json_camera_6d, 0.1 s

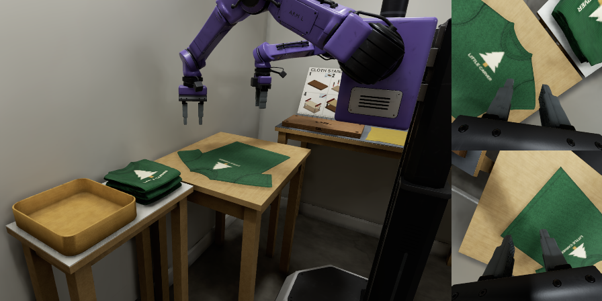R 152 -201 1214, -3 94 34, 20 34 -92, 42. L -117 -106 990, -3 94 34, -99 1 -13, 42. Base. Camera 1149, 4 -94 -34
{"right": {"position": [0.152, -0.201, 1.214], "rotation": [0.979, -0.044, 0.200, 0.203, 0.336, -0.920], "gripper": 0.042}, "left": {"position": [-0.117, -0.106, 0.990], "rotation": [0.129, 0.341, -0.931, -0.991, 0.013, -0.133], "gripper": 0.042}, "base": [0.000, 0.000, 0.000]}

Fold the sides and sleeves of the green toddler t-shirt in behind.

{"right": {"position": [0.137, -0.185, 1.229], "rotation": [0.941, -0.089, 0.327, 0.337, 0.336, -0.880], "gripper": 0.042}, "left": {"position": [-0.122, -0.094, 1.002], "rotation": [-0.054, 0.337, -0.940, -0.998, -0.050, 0.039], "gripper": 0.042}, "base": [0.000, 0.000, 0.000]}
